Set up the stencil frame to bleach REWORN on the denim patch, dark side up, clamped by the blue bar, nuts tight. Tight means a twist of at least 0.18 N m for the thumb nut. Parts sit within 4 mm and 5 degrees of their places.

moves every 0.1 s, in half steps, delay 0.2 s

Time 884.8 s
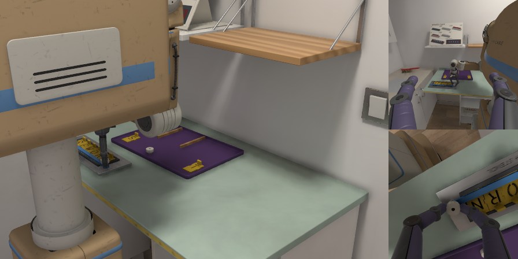C521 R430643553500600500492500600020t500482646i500518647e476590503 L343542458567506574574498433126t500575646i500426647e329559364

R502498500500624500500
R504496500502624500500
R502498500502622500500
R502498500500618500500
R502496500498618500500
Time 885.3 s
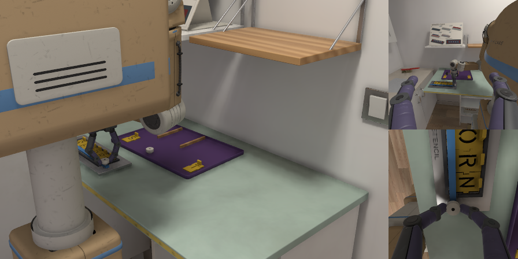C521 R430643553500600501592500540020t500481646i500518647e479590509 L343542458567506574574498433126t500575646i500426647e329559364

R502498500500622500500
R502498500500622498500
R504496500500622498500t500506498i500491497e497496522
R502498500500620500500t500501499i500498499
R502498500500608500500t500498500i500502500
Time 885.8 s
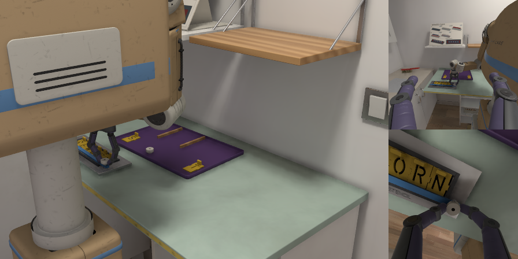C521 R430643552500600500578500437020t500481646i500518647e479589515 L343542458567506574574498433126t500575646i500426647e329559364

R504498500500562500500t500496500i500503500
Rt500495500i500504500
Rt500497500
R502498500500500500500
hold
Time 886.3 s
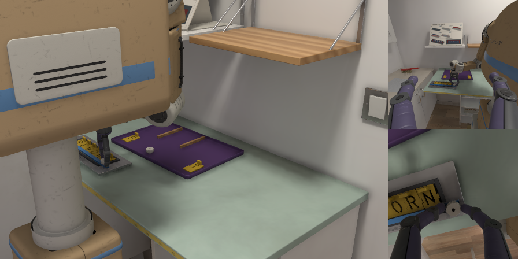C521 R430643553500600500538500407029t500476646i500522647e479588517 L343542458567506574574498433126t500575646i500426647e329559364

hold
R502496500498452500500
R502496502498402500500
R502496500500380502500
R504498500500384502500
R504498500502380502500
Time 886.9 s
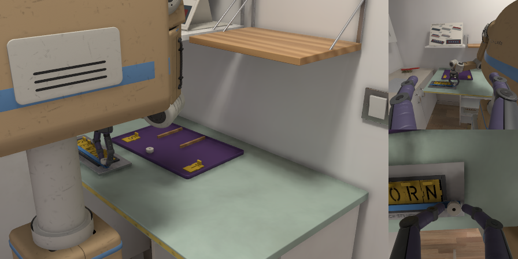C521 R430643553501600500567499425030t500476646i500523647e478588516 L343542458567506574574498433126t500575646i500426647e329559364

R502498500502382500500
R502498500500382500500
R502498500500380502500
R504498500500380502500
R504498498500382500500
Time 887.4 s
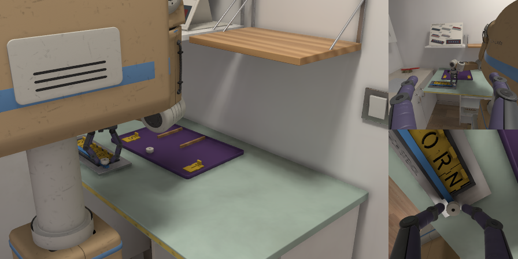C521 R430643553501600500597499523030t500476646i500523647e478590510 L343542458567506574574498433126t500575646i500426647e329559364

R504498498500380500500
R502498500500384502500
R502498500500384502500
R502498500500382500500
R504498500500380500500
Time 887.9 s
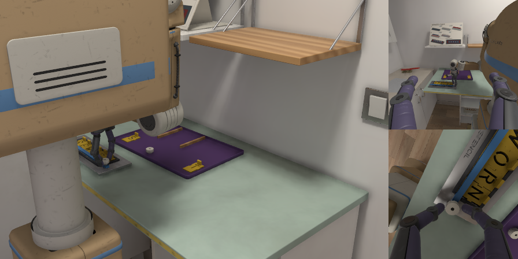C521 R430643553500600500514500599030t500476646i500523647e476590504 L343542458567506574574498433126t500575646i500426647e329559364

R502500500500380500500
R502500500500380500500
R502498500498382500500
R504498500498382500500
R502498498500382500500
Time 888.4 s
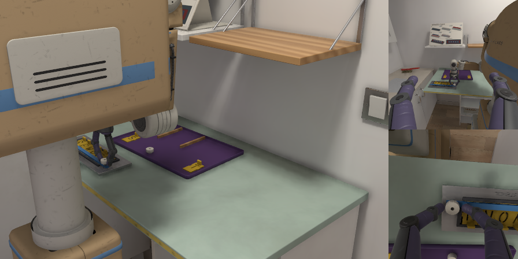C521 R430643553500600501425500566030t500476646i500523647e473590501 L343542458567506574574498433126t500575646i500426647e329559364

R502498500500382500500
R504496500500380500500t500505500i500494500
R504498500500380500500
R502498500500392500500t500505500i500494500
R502498500498428500500t500505500i500499499
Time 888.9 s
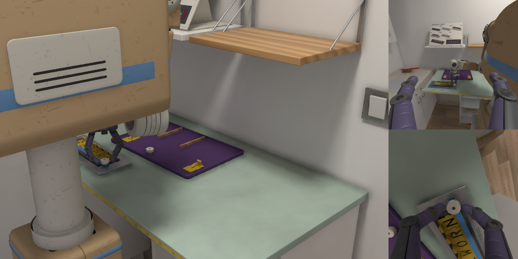C521 R430643553500600500407500464028t500477646i500522647e469590499 L343542458567506574574498433126t500575646i500426647e329559364

Rt500502499i500494498
R504498500500496500500t500506498i500489496
Rt500509496i500483494
R504498498500508500500i500484494
R504498500500550500500
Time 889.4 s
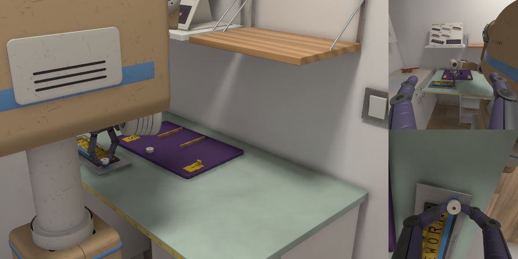C521 R429643553500600500438500422022t500481646i500519647e466590499 L343542458567506574574498433126t500575646i500426647e329559364

R504498500500592500500
R504498500500616500500
R504498500500618500500
R502498500502620500500
R502498500502618500500
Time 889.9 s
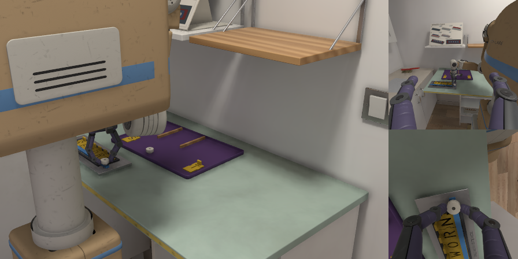C521 R430643553500600500406500466020t500482646i500518647e468590499 L343542458567506574574498433126t500575646i500426647e329559364

R502498500500616500500
R502498500500618502500
R502498500500620500500
R502498500502620500500
R502498500502620500500t500510497i500487496
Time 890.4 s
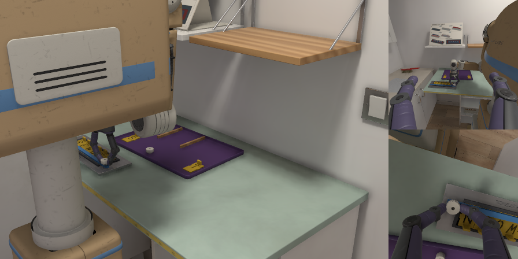C521 R430643553500600500426500568020t500481646i500517646e473590501 L343542458567506574574498433126t500575646i500426647e329559364

R502498500500618500500
R500498500500618500500
R500498502502618500500
R500498502502620500500
R502498502502620500500
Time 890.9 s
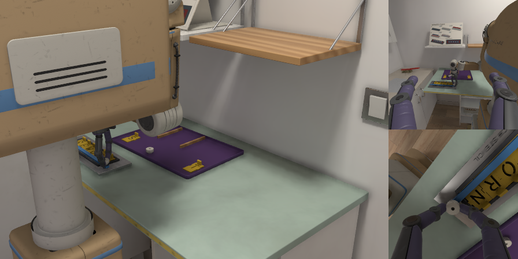C521 R430643553501600500526500597020t500481646i500517647e477590505 L343542458567506574574498433126t500575646i500426647e329559364

R502498502500618500500
R502498504500620500500
R502498504502618500500
R502498504502618500500
R502498502500620500500
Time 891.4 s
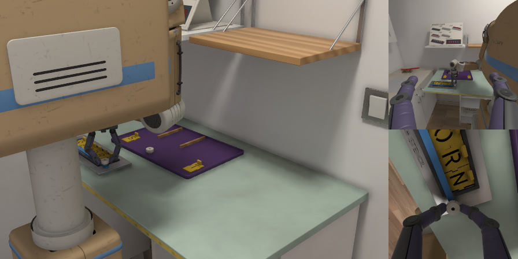C521 R430643552500600499598500521020t500481646i500517647e478590510 L343542458567506574574498433126t500575646i500426647e329559364

R502498502500620500500t500507497i500490496
R502498502500618500500t500502499i500496499
R504498502500608500500t500499500i500501500
R504498502500568500500t500496500i500502500
R502498502500526500500t500494500i500504499
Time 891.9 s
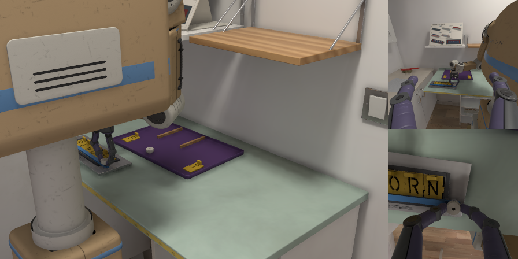C521 R430643553500600500556500417021t500482646i500519647e478588517 L343542458567506574574498433126t500575646i500426647e329559364

Rt500496500i500503500
hold
R502498498500492500500i500502500
R502498498500450500500
R504496500500406500500i500500499
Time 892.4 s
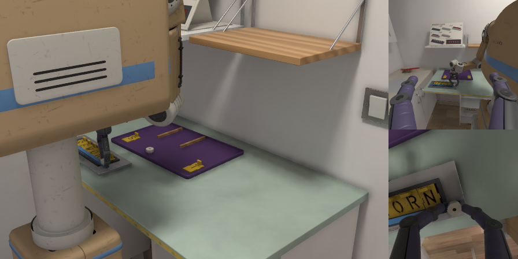C521 R429643553500600500538500407030t500476646i500523647e478588518 L343542458567506574574498433126t500575646i500426647e329559364

R504496500500382500500
R502498498500378500500
R502498500500378500500
R502498500500380502500
R504498500500380502500
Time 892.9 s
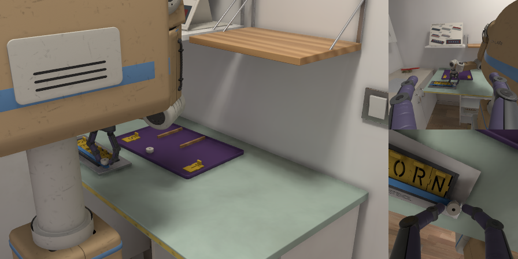C521 R429643553500600500596500472030t500476646i500523646e478589513 L343542458567506574574498433126t500575646i500426647e329559364

R504498498500380502500
R504498500500378500500
R502498500500378500500
R502500500500378502500
R502500500500378502500
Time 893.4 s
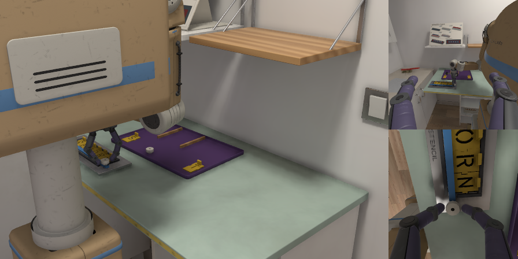C521 R430643553501600500568500573030t500476646i500523646e477590507 L343542458567506574574498433126t500575646i500426647e329559364

R504498500500378502500
R504498500500380500500
R502498500500380500500
R502498498500376500500
R502498500500380500500
